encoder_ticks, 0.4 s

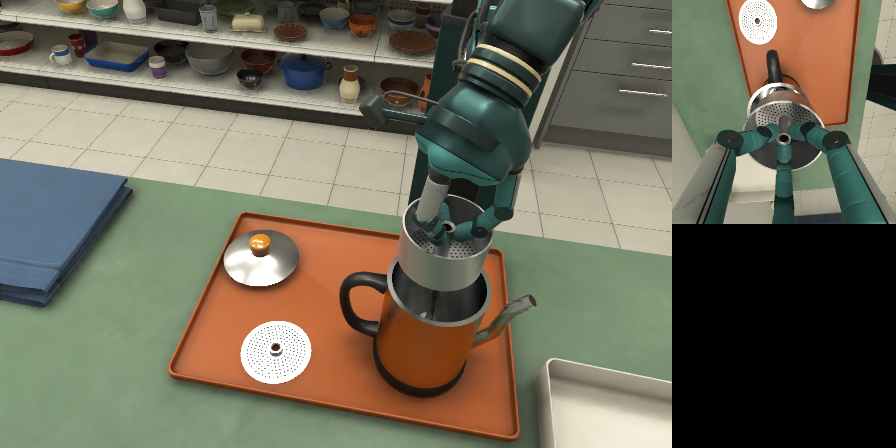R joints -15 30 109 -23 -105 -158, 530 76 253, -1 -1 -100, -94 35 1, 12, tips 0 -14 153, 12 7 152, -12 7 152. Torso joints 769. Camera 903 120 605, -64 -30 -71, -45 89 3
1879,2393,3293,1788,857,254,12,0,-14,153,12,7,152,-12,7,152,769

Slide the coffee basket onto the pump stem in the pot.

1872,2401,3271,1792,875,266,0,0,-6,149,1,1,146,-2,1,147,769
